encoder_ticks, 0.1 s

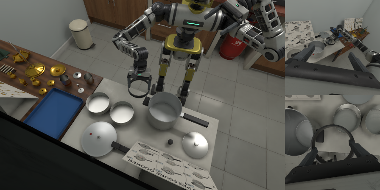R joints 61 44 -46 101 -118 103 37, 508 -237 194, 27 3 -96, 9 -100 0, 102. L joints 92 42 -23 137 -83 89 49, 287 71 498, 54 -72 -43, -79 -61 3, 110. Torso joints 418. Base. Camera 989 -122 941, -50 -10 -86, -22 98 2
2747,2545,1522,3201,708,3219,2468,102,3096,2521,1791,3611,1102,3062,2601,110,418,0,0,2048

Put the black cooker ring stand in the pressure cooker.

2823,2464,1445,3141,709,3213,2504,105,3094,2523,1792,3613,1102,3061,2601,110,419,0,0,2048
